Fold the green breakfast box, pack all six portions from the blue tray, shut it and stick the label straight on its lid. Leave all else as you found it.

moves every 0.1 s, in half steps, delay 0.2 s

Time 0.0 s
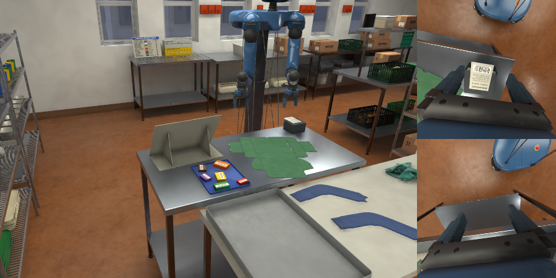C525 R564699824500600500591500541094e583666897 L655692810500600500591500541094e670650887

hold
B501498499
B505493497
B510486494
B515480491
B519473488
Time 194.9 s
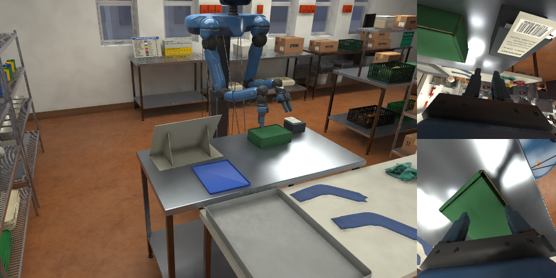C525 R591704743502599489510511599080e526665796 L647692782532571437589500545027e583667883

R467486434508574498500
R467486434508574498500
R467486434507576496500
R469488439507570496500
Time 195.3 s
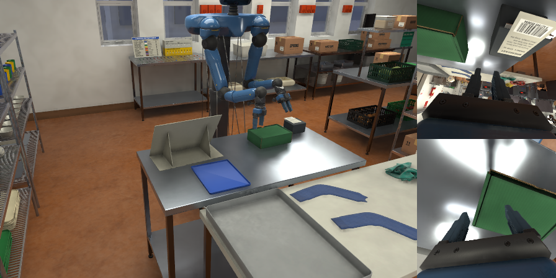C525 R583701728499600495563504577080e528662787 L647692782532571437589500545027e583667883

R481492462506542499500
R494496487502514499500
hold
hold
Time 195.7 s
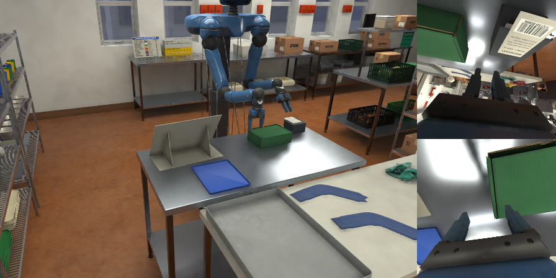C525 R578699718500600501589500545080e529659778 L647692782532571437589500545027e583667883

hold
hold
R501500502
hold
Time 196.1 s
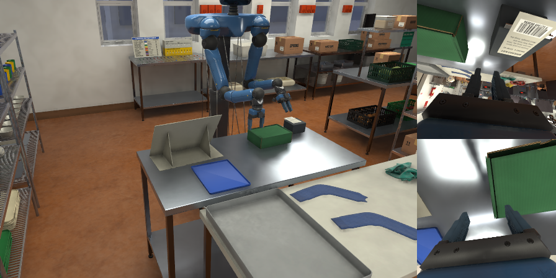C525 R578699718500600500589500545080e529659778 L647692782532571437589500545027e583667883

hold
R501498502
hold
B499500500
B494504502
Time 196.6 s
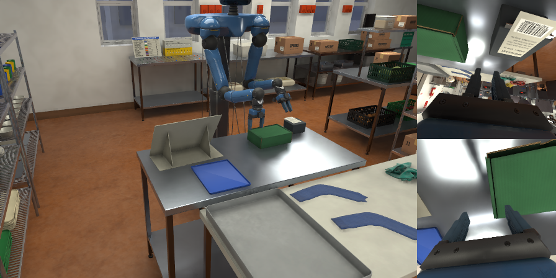C525 R578699718500600500589500545080e529659779 L647692782532571437589500545027e583667883

B486512505
L500498504 B478519508
B472524509
B470525510
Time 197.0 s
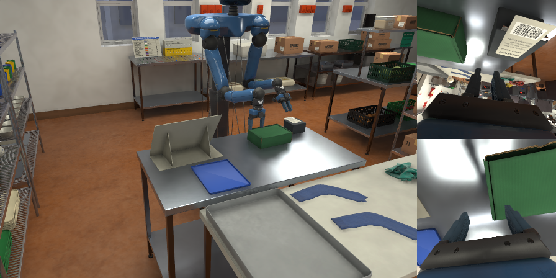C525 R580700721500600501589499546080e530659782 L648692785533571438589500546027e584667887

R502496508498500501500 B472523510
B478518508
B488511504
hold
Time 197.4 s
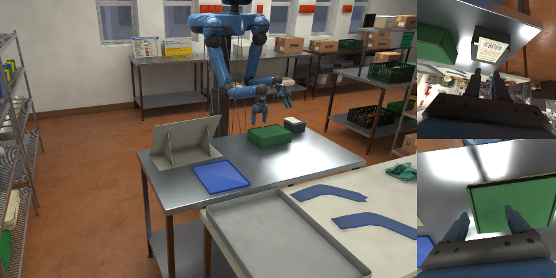C525 R587698741500600499587501549080e536659798 L653692807534570438587501549027e586667904

hold
hold
hold
hold
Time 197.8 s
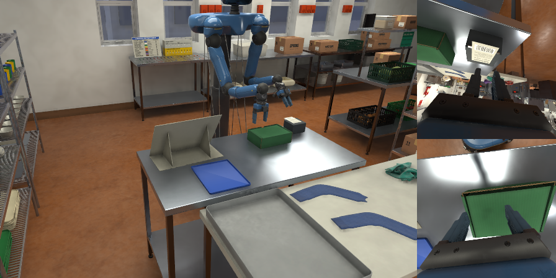C525 R589699744500600500587500549080e537659802 L654692810535571438587500549027e586667908

hold
hold
hold
hold
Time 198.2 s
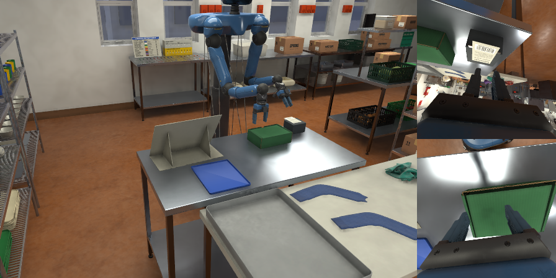C525 R589699744500600500587500549080e537659802 L654692811535571438587500549027e586667908

hold
R486500467500502500500 L497504504507518483500
R471498434500504500500 L496508506514536466500
R465498421500506500500 L495512507515540459500
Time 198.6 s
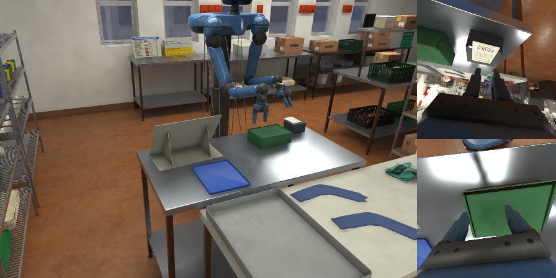C525 R589699744500600500587500549080e537659802 L654692810535571438587500549027e586667908

R464498420500506500500 L494512505517540458500
R464500420500504500500 L495512503518540460500
R469500426500504500500 L495512503516540461500
R482498455 L496510504515542459500
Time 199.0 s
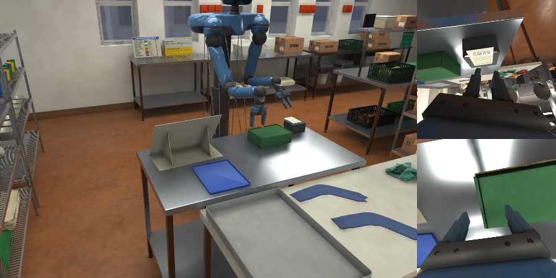C525 R582699728500600500589500546080e537654792 L653694812537568436593469521027e584666912

R493496486 L494510505517542458500
R498498501 L495512507517540458500
L494510505516540461500
L494510505516540461500
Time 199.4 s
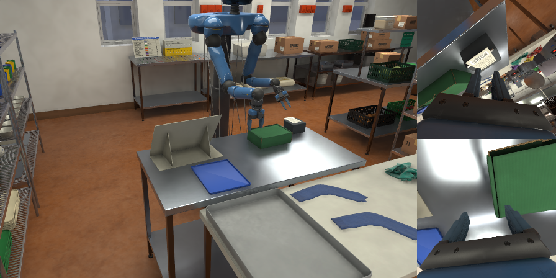C525 R577699717500600501590500544080e537650785 L652697812537565433580441487027e582665914

L493512504517540458500
L493512504517542458500
L493510504515538463500
L497506504509524478500
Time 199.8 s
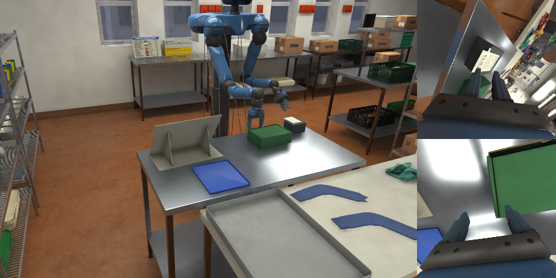C525 R577699717500600500590500544080e537650785 L651700813535562430549424457027e579664916

R501498502
hold
hold
R500500500500500500460 L499520494486502494500
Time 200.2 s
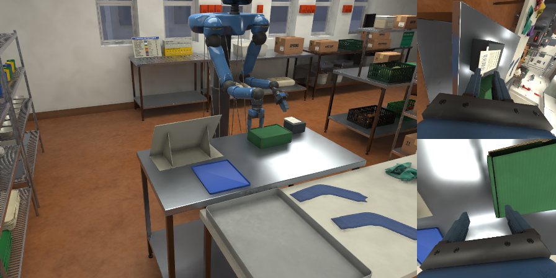C525 R577699717500600500590500544080e537650785 L650701814533561428526421444027e578664916

R500500500500500500460 L502540490470504486500
R500500500500500500460 L505544493468502485500
R498498501500500500460 L510534488474500488500
L512528483479500490500
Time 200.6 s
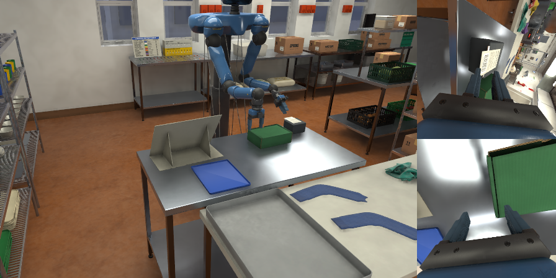C525 R577699717500600500590500544071e537650785 L650705812534552422521414453027e576663917

R500500500 L513524478485500492500
L517516467492498497500
L516506465
L508500480
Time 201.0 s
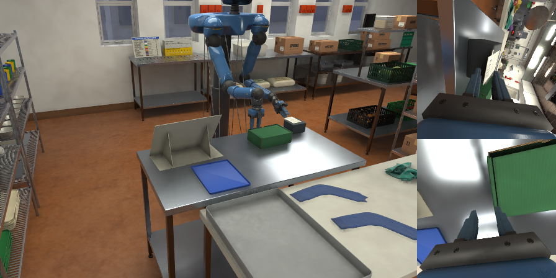C525 R577699717500600500590500544039e537650785 L653712809538535414514406468027e578665913

hold
hold
hold
hold
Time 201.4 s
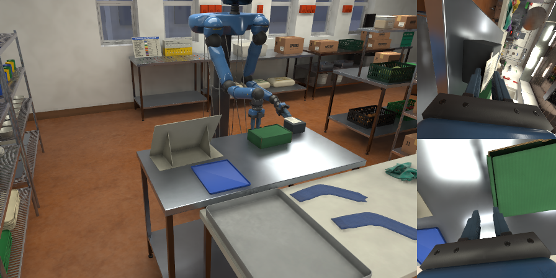C525 R577699717500600500590500544031e537650785 L655713804538534414514406469027e582666911

hold
hold
hold
hold
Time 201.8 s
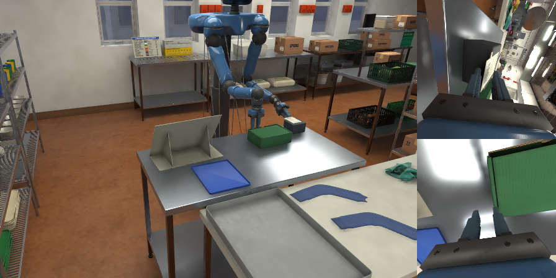C525 R577699717500600500590500544031e537650785 L655713804538534414514406469027e582666911

hold
L501500502
hold
hold
L500500500500500500473
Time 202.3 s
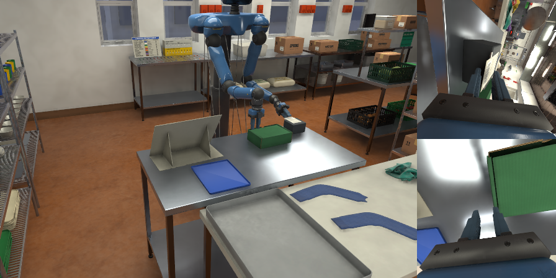C525 R577699717500600500590500544031e537650785 L655713804538534414514406469027e582666911

hold
hold
hold
hold
hold
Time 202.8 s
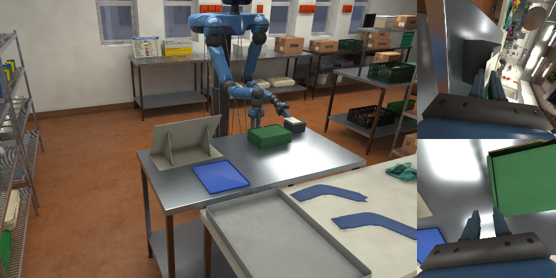C525 R577699717500600500590500544031e537650785 L655713804538534414514406469007e582666911

L497512504
L493500513505502502500
L489484523508502503500
L486462530511502504500
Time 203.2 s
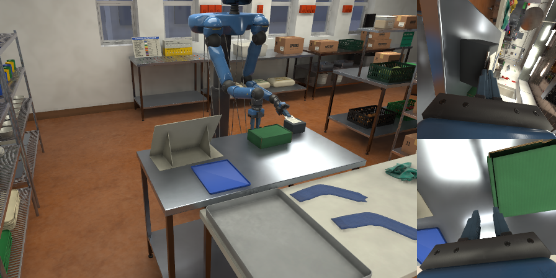C525 R577699717500600500590500544031e537650785 L655711804539532414514405471000e582666911

L488448524514500506500
L489440514521500510500
L492430497529500512500
L491428478529500512500
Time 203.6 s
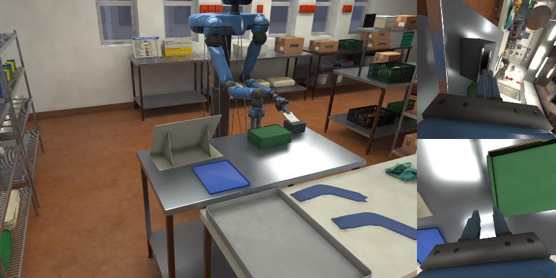C525 R577699717500600500590500544031e537650785 L653704809537540416516409463000e578664915

L477452445518498509500
L459480418508498503500
L451492406500498500500
L448496405
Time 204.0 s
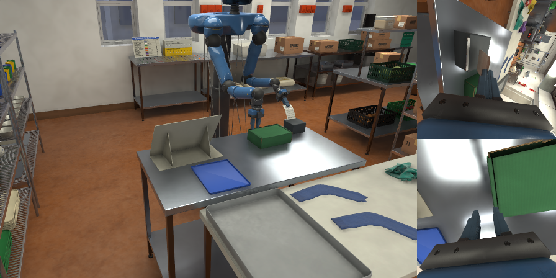C525 R577699717500600500590500544031e537650785 L649691803533558425524418448000e585666913

L446498406498498501500
L447498408
L448498405497500499500
L448500405497500499500
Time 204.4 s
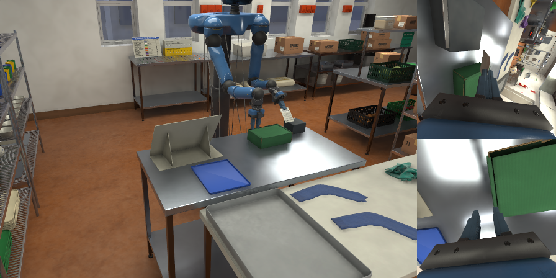C525 R577699717500600500590500544031e537650785 L638690782535558426524418448000e596669902

L443500410497498499500
L438500417
L424500429495500498500
L413502439492500497500
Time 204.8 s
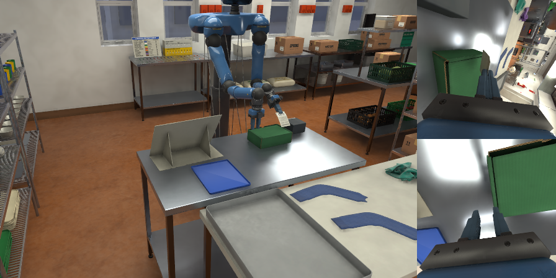C525 R577699717500600500590500544031e537650785 L626690761537556426524417450000e600670884

L408502446492502497500
L416502453494502496500
L451502473
hold
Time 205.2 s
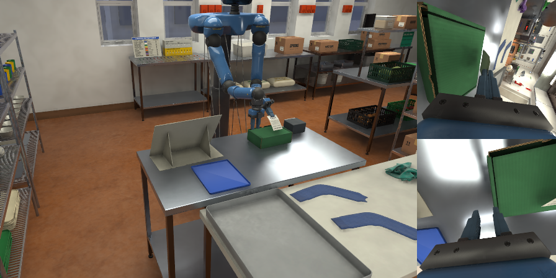C525 R577699717500600500590500544031e537650785 L608690747538551423523414454000e596667871

hold
hold
L501498502
hold
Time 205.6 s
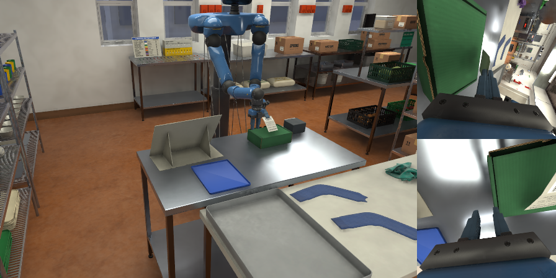C525 R577699717500600500590500544031e537650785 L602691743538550422522414455000e594666867

hold
hold
hold
hold
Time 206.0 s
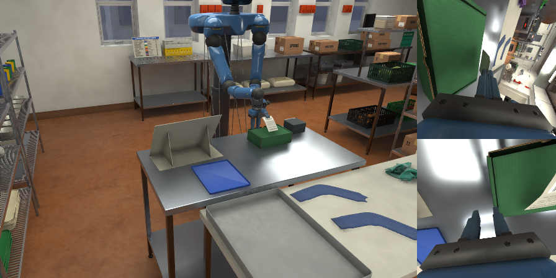C525 R577699717500600500590500544031e537650785 L602691743538550422522414455000e595666867

L497518495
L496538491498500501500
L493536499496500497500
L491526509494500496500
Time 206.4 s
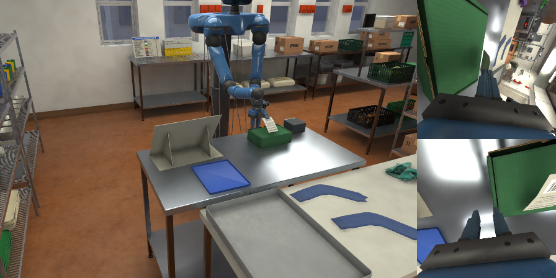C525 R577699717500600500590500544031e537650785 L602693742538550422522413455000e594666867

L492526515492500497500
R506500504 L493528517492500497500
R539502516 L493530517491500496500
R575506529 L494530514491500496500
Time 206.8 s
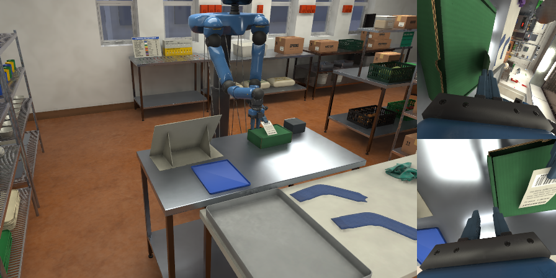C525 R577699717500600501590500544031e537650785 L600700744539545420520411459000e594667868

R590510533 L497530508492500497500
R591510535 L499528507492500497500
R588512532 L500520504491500496500
R578520530499500498500 L499514503493500495500
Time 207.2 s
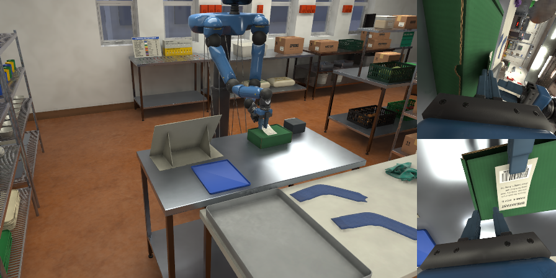C525 R593701723499600500590500544031e544647786 L599707747540539417517408465000e594667871

R548538520 L498508501
R518552509 L498502501
R503546501
R499528498
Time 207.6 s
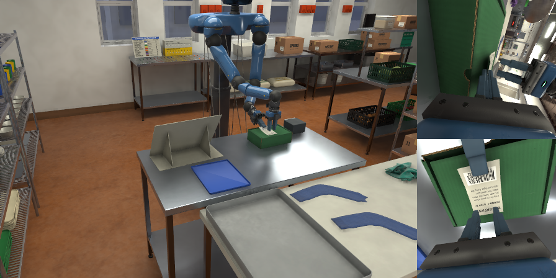C525 R607708729499600500590500544031e553642787 L599710747541534416515406469000e594667871

R499512498
R498506501
R498506501
hold
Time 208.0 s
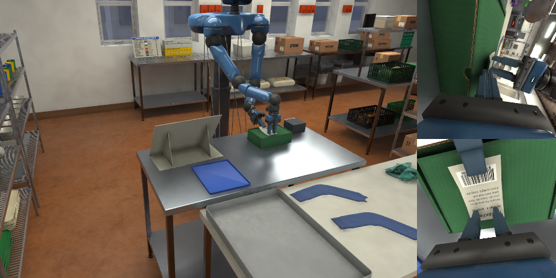C525 R607712729500600500590500544030e553641786 L599710747541534416515406469000e594667871

L500500500500500500514
L500498500500500500509
L499494503
L496496509
L491498518
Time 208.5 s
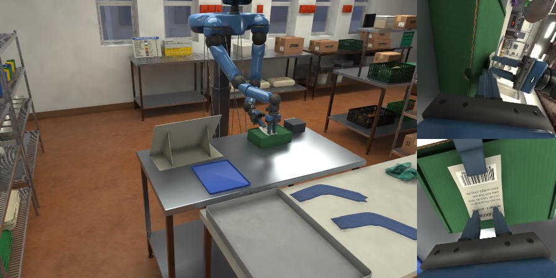C525 R607713729500600500590500544031e553641786 L599709747541534415515406469000e594667871

L488498524
L495498530
L536498536503500501500
L582498537504500503500
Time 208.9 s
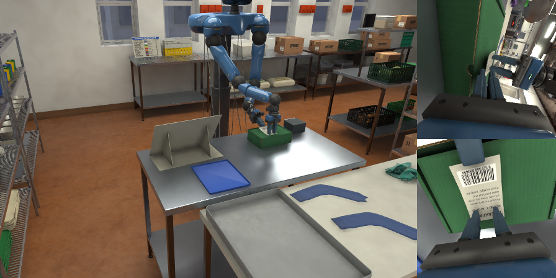C525 R607713729500600500590500544031e553641786 L597709751541534416515406469009e594668875

L607504531505500502500
L606510520506500504500
L566512507506500504500
R497506504 L522514495
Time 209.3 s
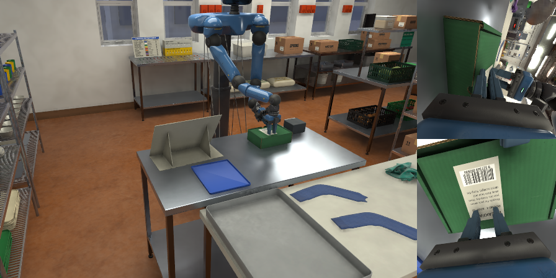C525 R607713729500600500590500544030e553641786 L611709759541537417516407466009e598670885

R495506512 L503510492
R488508521
R481508534 L501508497503498501500
R478508545 L501508497
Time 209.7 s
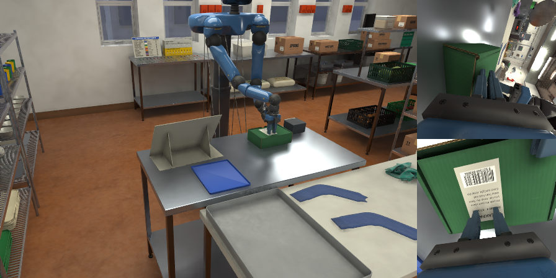C525 R607713730501600499590500544031e553642787 L620710760540540417517408464008e599670886

R474508551
R473508554
R474508551
R478506545
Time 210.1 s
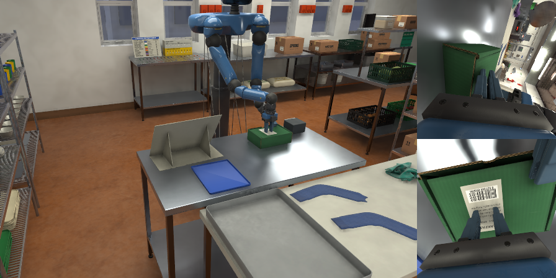C525 R603713738501600499590500544031e547651795 L620710759540540418518408464007e599670886

R483506538
R488506529
R491506518
hold
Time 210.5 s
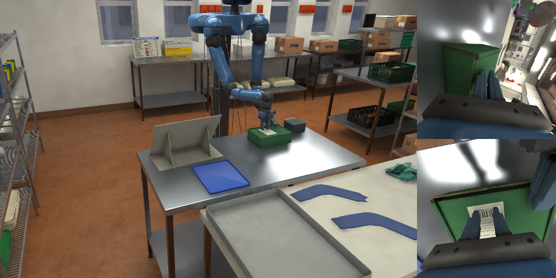C525 R599713747501600499590500544031e541658803 L620710759540540418518408464008e599670885

hold
hold
R496470500500500500500 L512480510512500505533
R489438496 L522452521523500511500
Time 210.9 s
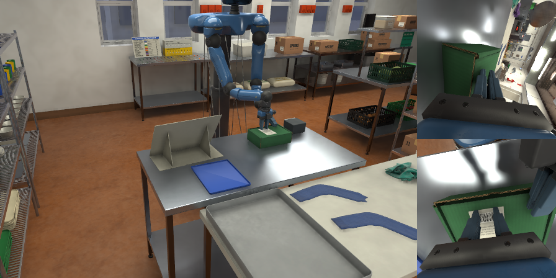C525 R598713749501600499590500544031e540659804 L620710759540540418518408464008e599670885

R469434487492500497500 L532442533527500513500
R443450480486500494500 L542450544530500514500
R426464477482502491500 L548454550530500514500
R421470473479500490500 L546456546530500514500
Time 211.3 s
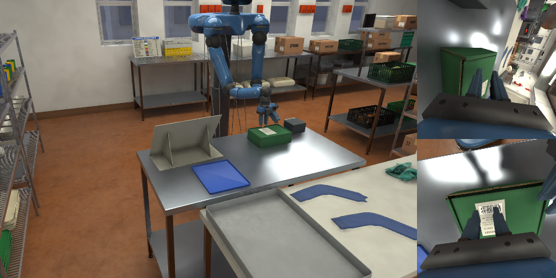C525 R594703748502600497590500544031e538660805 L625702764537553424524415452028e599670888

R422474470479500490500 L528472529520500508500
R427478470480500492500 L510492511508500503500
R453486481487500496500
L502500499
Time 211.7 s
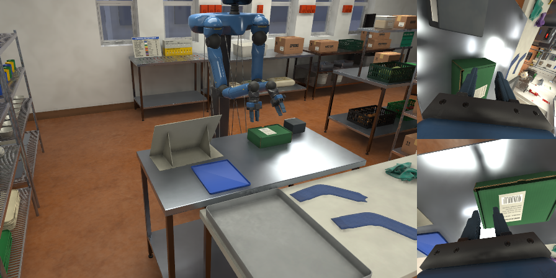C525 R578696742509598482590499544031e526665812 L634694773531570436531429437041e600670887

R500500500
hold
hold
hold
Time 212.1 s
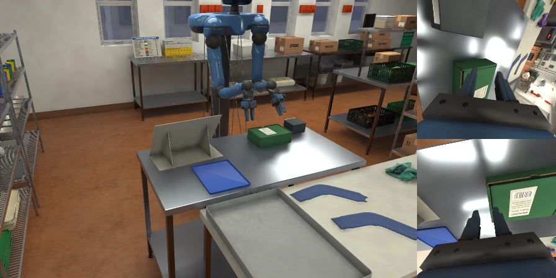C525 R572694740512597477590500544031e522666814 L634694773531571436531429436041e600670887

hold
L499500498
hold
hold
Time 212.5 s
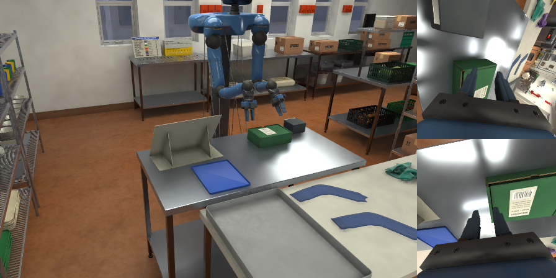C525 R572694739511597477590500544031e522666814 L634694773531571437531429436041e600670887

hold
hold
hold
hold
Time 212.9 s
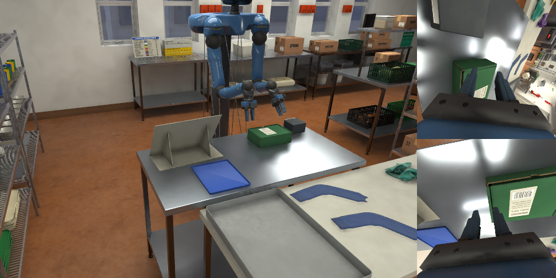C525 R572694739511597477590500544031e522666814 L634694773531571437531429436041e600670886

hold
hold
hold
hold
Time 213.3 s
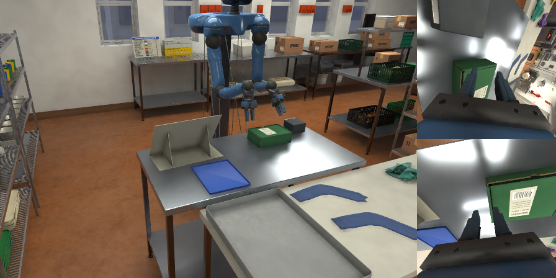C525 R572694739511597477590500544031e522666814 L634694773531571437531429436041e600670886

done
